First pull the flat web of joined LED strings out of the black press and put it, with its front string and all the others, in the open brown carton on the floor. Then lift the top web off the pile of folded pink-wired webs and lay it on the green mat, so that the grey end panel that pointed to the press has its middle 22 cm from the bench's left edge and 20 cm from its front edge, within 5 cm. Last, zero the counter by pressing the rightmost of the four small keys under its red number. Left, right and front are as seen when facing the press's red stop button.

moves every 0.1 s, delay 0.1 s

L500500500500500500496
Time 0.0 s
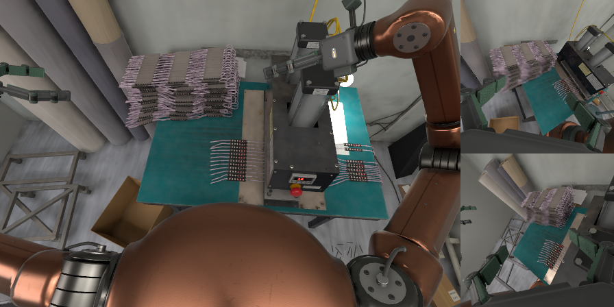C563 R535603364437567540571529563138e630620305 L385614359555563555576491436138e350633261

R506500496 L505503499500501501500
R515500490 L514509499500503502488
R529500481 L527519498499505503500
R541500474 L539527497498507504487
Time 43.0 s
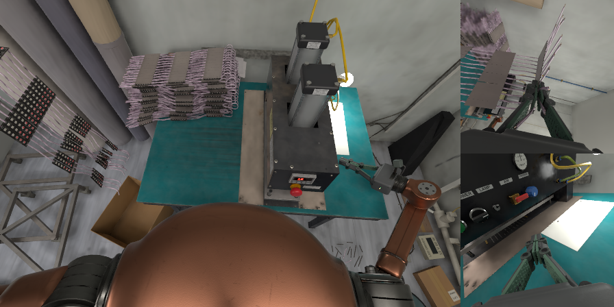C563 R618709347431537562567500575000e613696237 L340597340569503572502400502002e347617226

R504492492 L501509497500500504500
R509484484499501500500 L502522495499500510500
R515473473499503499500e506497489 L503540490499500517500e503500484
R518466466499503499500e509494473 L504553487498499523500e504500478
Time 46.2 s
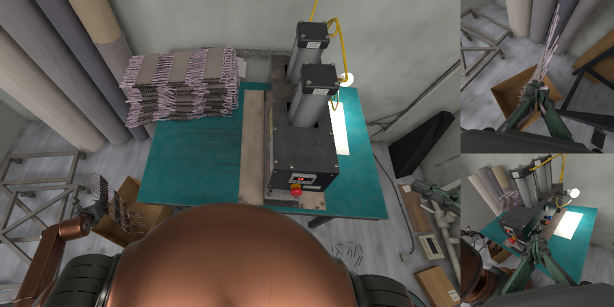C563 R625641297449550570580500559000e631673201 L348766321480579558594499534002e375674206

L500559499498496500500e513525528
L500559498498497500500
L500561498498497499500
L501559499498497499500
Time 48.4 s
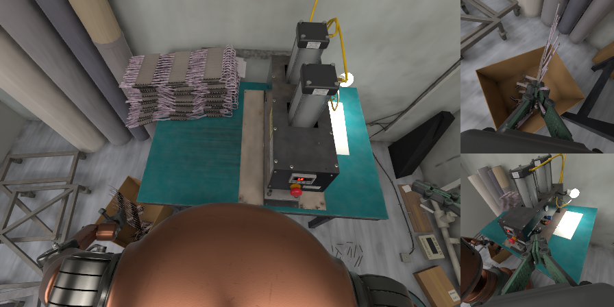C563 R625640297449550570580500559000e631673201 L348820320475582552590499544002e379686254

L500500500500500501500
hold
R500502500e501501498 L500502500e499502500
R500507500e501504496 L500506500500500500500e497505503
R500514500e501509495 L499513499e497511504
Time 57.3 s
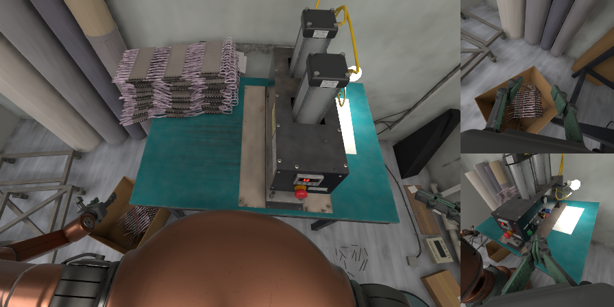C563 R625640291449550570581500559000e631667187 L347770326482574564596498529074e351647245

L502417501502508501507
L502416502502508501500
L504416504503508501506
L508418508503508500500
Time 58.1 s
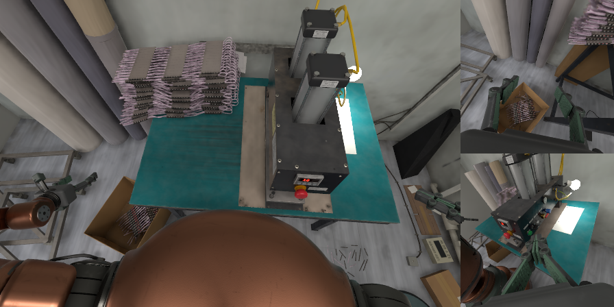C563 R625640291449550570581500559000e631667187 L352711332492570571599499512091e351587251

Le505486496
L501496502501501500500
Le496505491
hold
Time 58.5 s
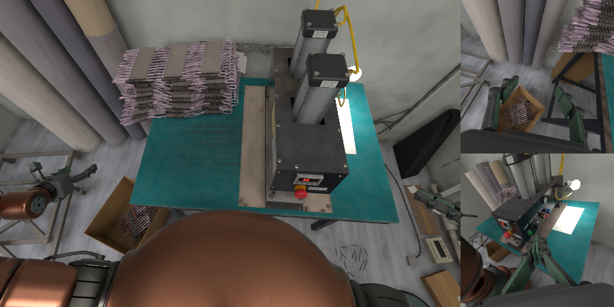C563 R625640291449550570581500559000e631667187 L355703335494570571600499509091e355578252

Le497504492
hold
Le498503494
hold
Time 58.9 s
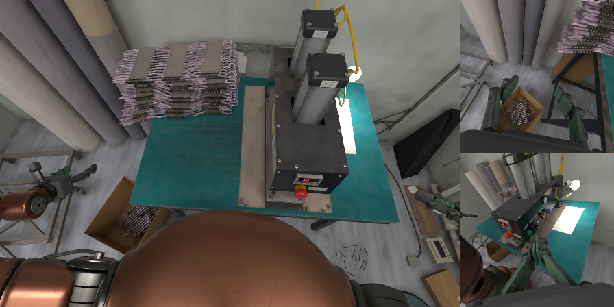C563 R625640291449550570581500559000e631667187 L355703335494569572600500509091e354579249

L501500500e498504493
Le498504493
hold
Le498503495
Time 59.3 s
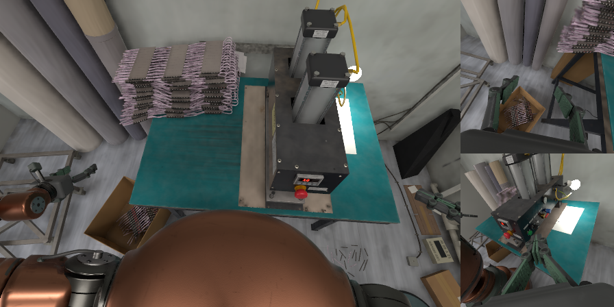C563 R625640291449550570581500559000e631667187 L355702335494569572600500509091e353580247

L500500500
L510485511500501500500
L523465524501503500500e504489489
L536449538502504500500
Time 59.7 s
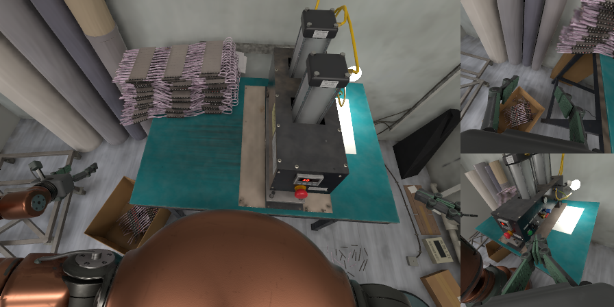C563 R625640291449550570581500559000e631667187 L357700337494569572600499508091e353581245

L543445544503505500500
L545448546502505500500
L545449547503505500500
L544451546503504500500
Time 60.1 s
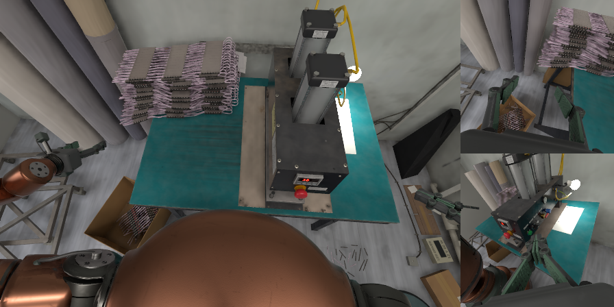C563 R625641291449550570581500559000e631667187 L372681353499568574600499502091e355575244

L544453545503504500500
L541458544502503500500e502502519
L539464544502503500500e492521517
L536469542502502499500e480549514
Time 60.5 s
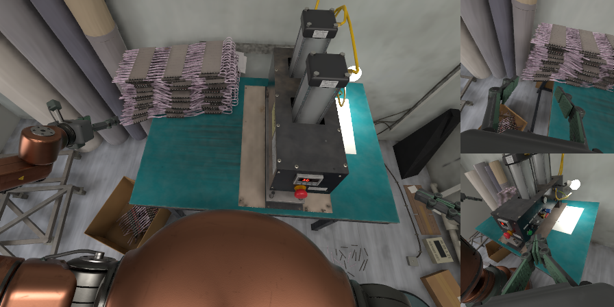C563 R625640291449550570581500559000e631667187 L387665369502566575600499498091e358571251

L533475541
L533481540501502498500
L535485542500502498500
L540488549500502498500
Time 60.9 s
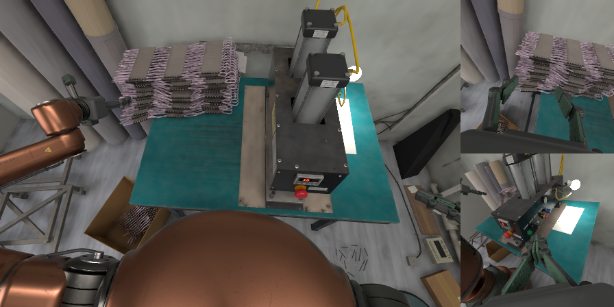C563 R625640291449550570581500559000e631667187 L399656384505566575600498495091e350595257

L546491555499501498500
L548496560498501497500
L548500561498500497500
L547502562498500497500
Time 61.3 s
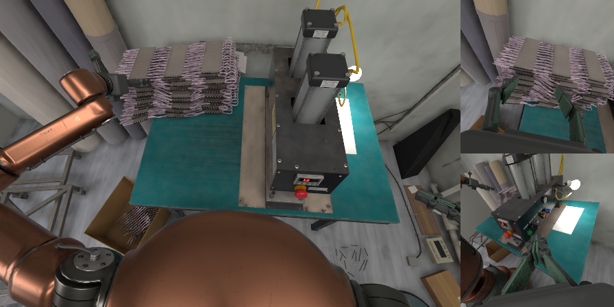C563 R625640290449550570581500559000e631667187 L415654404509567573600494493091e355621280

L546503561498500497500
L544504559498500496500
L541504555498499496500
L533503545499499497500
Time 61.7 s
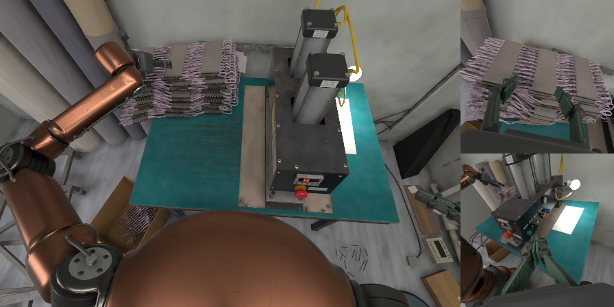C563 R625640290449550570581500559000e631667187 L432655426512570571599490493091e372630305

L524502534
L512501520
hold
hold
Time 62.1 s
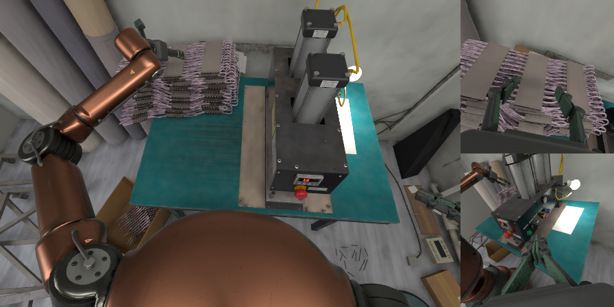C563 R625640291449550570581500559000e631667187 L440656437513570570599488493091e385631317

hold
L499500500500500499500
hold
hold
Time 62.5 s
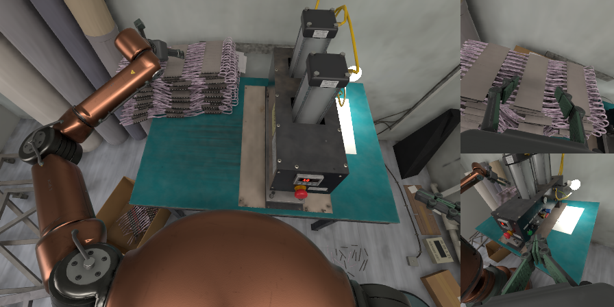C563 R625640291449550570581500559000e631667187 L440656437513570570599487494091e385631317

L500507503
L500514508
L502524513
L502527516500500501500
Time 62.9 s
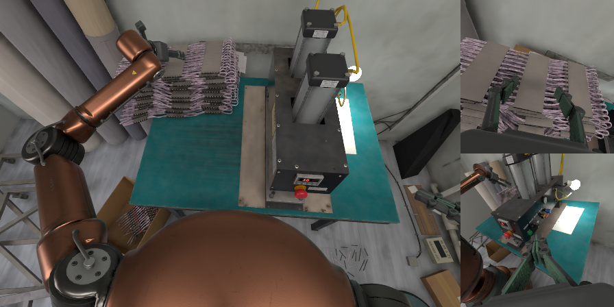C563 R625640291449550570581500559000e631667187 L440658439514570570599487494091e386632318

L502527513
L501522509
L500516505
L500511502
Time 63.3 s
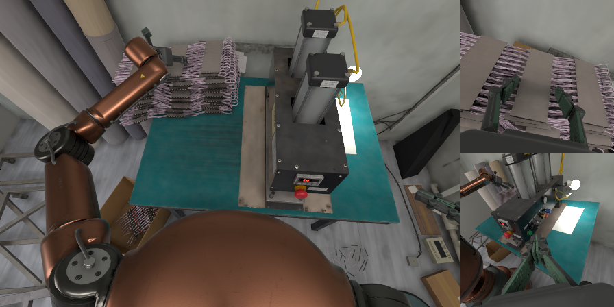C563 R625640291449550570581500559000e631667187 L441668444513570570599488494091e390636320

L500506500
hold
hold
L500501500500500500490
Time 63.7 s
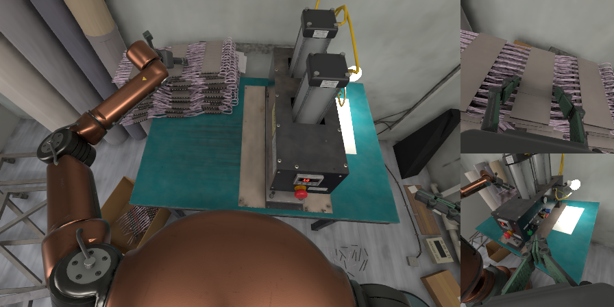C563 R625640291449550570581500559000e631667187 L441670444513570570599488494091e391637319

L500501500500500500490
L500501500500500500490
L501500499500500500489
hold
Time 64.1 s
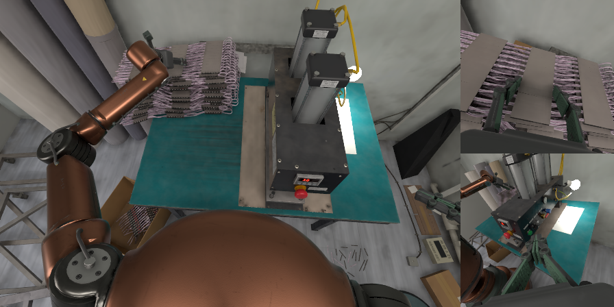C563 R625640291449550570581500559000e631667187 L441670444513570570599488494080e391637320

hold
hold
hold
L500500491
L499500482
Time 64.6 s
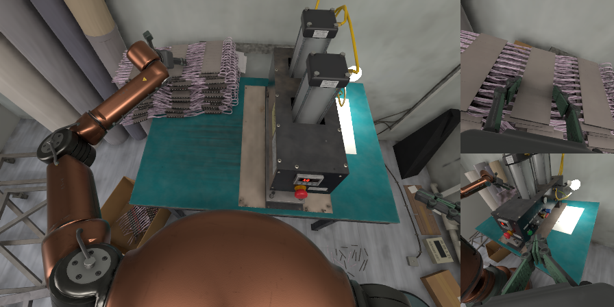C563 R625640291449550570581500559000e631667187 L441670444513570570599488494079e391637319

L498499471
L497499465
L497498462
L497498462
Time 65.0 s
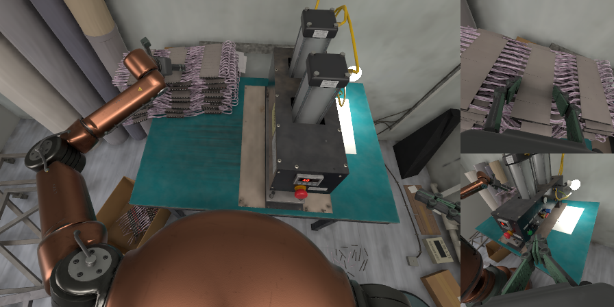C563 R625640291449550570581500559000e631667187 L440670434513570571599488494079e385638314

L497497467
L498497473
L499497484e492502491
hold
